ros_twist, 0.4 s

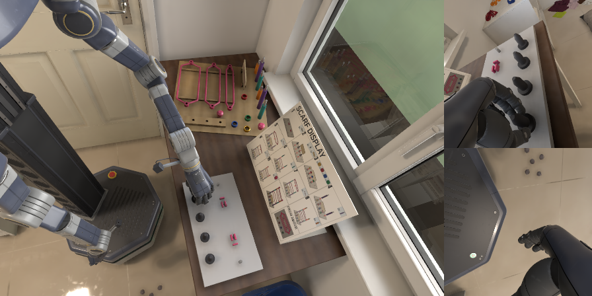R 66 -224 464, -81 12 -58, 50 -38 -78, 96, tips 15 -12 123, 21 106 124, 4 106 125, -13 107 122, -28 104 102. L 465 -12 785, 1 -3 -100, -74 67 -3, 19, tips 15 -30 125, 22 -65 126, 4 -63 126, -13 -58 121, -27 -60 110. Base. Camera 524 -324 1656, -1 53 -85, 97 21 12

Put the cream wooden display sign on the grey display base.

right_twist: {linear: {x: 0.000, y: 0.000, z: 0.000}, angular: {x: 0.00, y: 0.00, z: 0.00}}
right_gripper: {position: 0.096}
right_thumb: {thumb_x: 0.000, thumb_y: 0.000, thumb_z: 0.000}
right_index: {index_x: 0.000, index_y: 0.000, index_z: 0.000}
right_middle: {middle_x: 0.000, middle_y: 0.000, middle_z: 0.000}
right_ring: {ring_x: 0.000, ring_y: 0.000, ring_z: 0.000}
right_little: {little_x: 0.000, little_y: 0.000, little_z: 0.000}
left_twist: {linear: {x: 0.000, y: 0.000, z: 0.000}, angular: {x: 0.00, y: 0.00, z: 0.00}}
left_gripper: {position: 0.028}
left_thumb: {thumb_x: 0.000, thumb_y: 0.005, thumb_z: 0.000}
left_index: {index_x: 0.000, index_y: -0.003, index_z: 0.000}
left_middle: {middle_x: 0.000, middle_y: -0.005, middle_z: 0.000}
left_ring: {ring_x: 0.000, ring_y: -0.018, ring_z: 0.000}
left_little: {little_x: 0.000, little_y: -0.012, little_z: 0.000}
cmd_vel: {linear: {x: 0.000, y: 0.000}, angular: {z: 0.000}}
